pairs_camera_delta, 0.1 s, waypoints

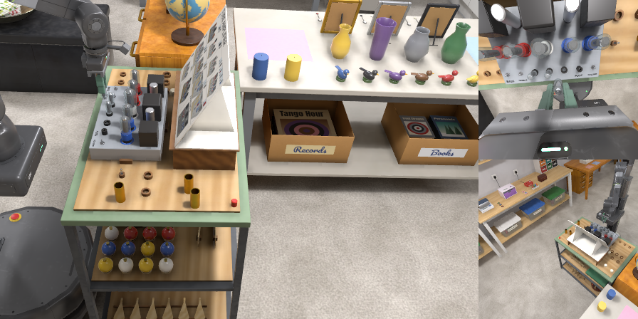R -427 -226 1481, -7 73 69, 4 69 -72, 19. Base. Camera 1068, 7 -73 -68

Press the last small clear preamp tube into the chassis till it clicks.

position x=+0 y=+54 z=+22 rotation rx=-0.4 ry=-0.2 rz=-0.3 grip=-11 | base forward=+0 left=+0 turn_left=+0.0
